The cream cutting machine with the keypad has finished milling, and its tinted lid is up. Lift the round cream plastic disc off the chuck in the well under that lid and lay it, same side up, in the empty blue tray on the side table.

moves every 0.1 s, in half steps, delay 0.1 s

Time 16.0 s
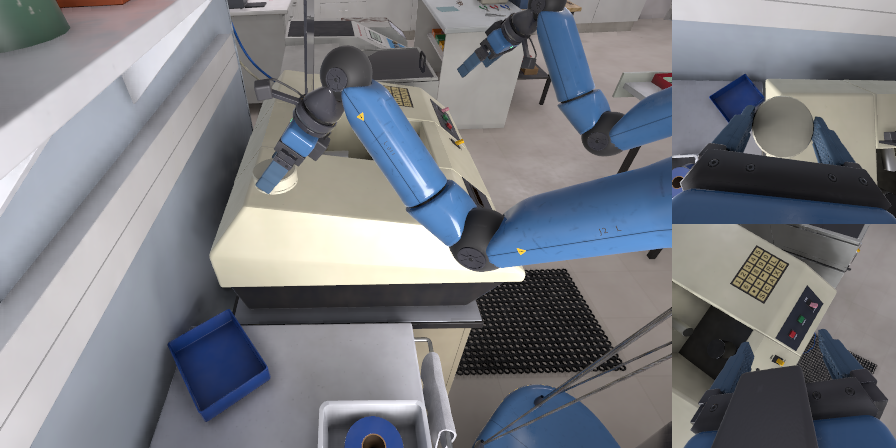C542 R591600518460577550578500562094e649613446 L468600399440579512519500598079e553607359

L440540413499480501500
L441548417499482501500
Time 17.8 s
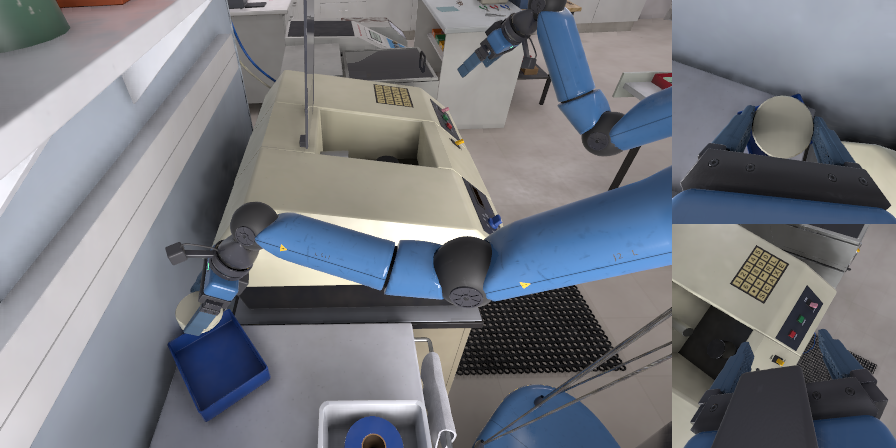C542 R591600518460577550578500562094e649613446 L430646358439579491485500599079e543604341

R501520499e500522500 L500520500e500522500
R503534500e500536500 L500534500e500536500
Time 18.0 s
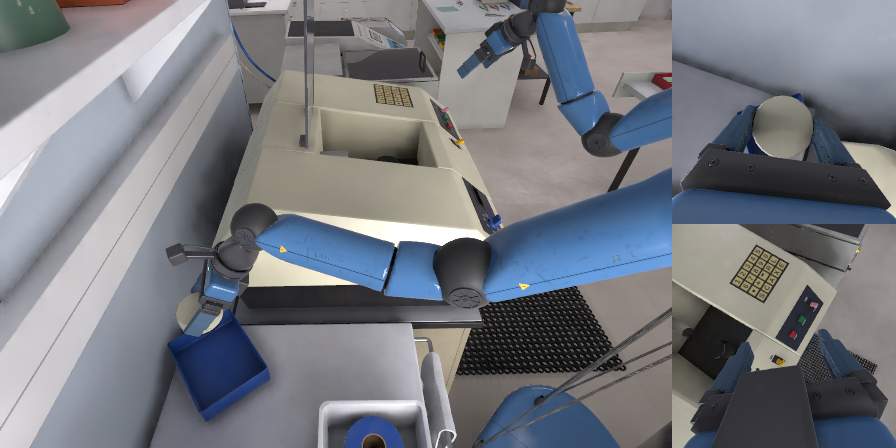C542 R591601518460577550578500562094e649614446 L430647358439579491485500599079e543605341

R501546501e501544499 L500544500e501544499
R500554500e504550496 L500552500e501546499
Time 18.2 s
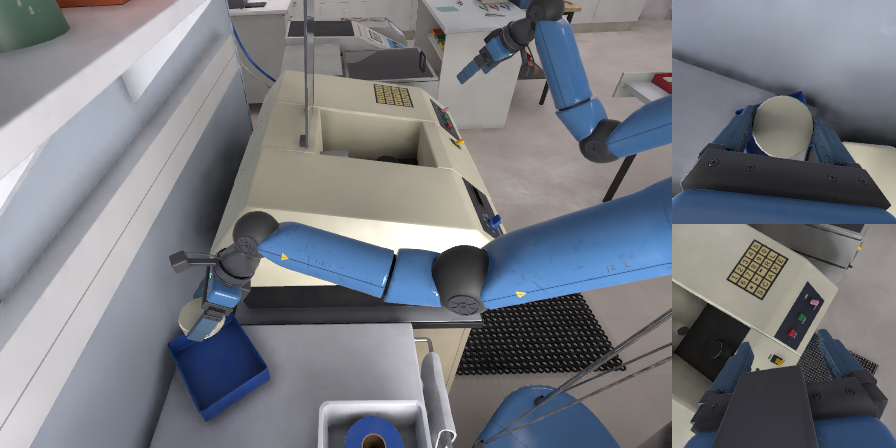C542 R591605518460577550578500562094e649617446 L430651358439579491485500599079e543609341

R500550500e504548496 L500550500e501544499
R500542500e501542499 L501542499e501544499
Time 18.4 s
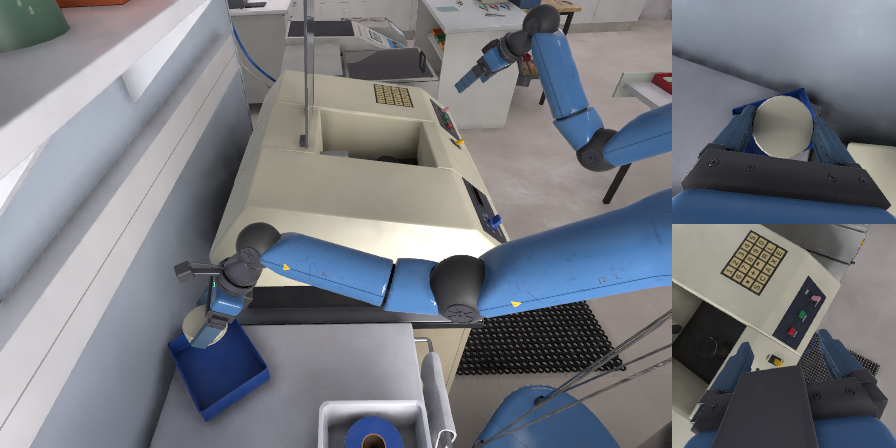C542 R591613518460577550578500562094e649623445 L430659358439579491485500599079e543614341

R501540499e501542499 L503538500e501542499
R501538499e500542500 L503538500e500542500
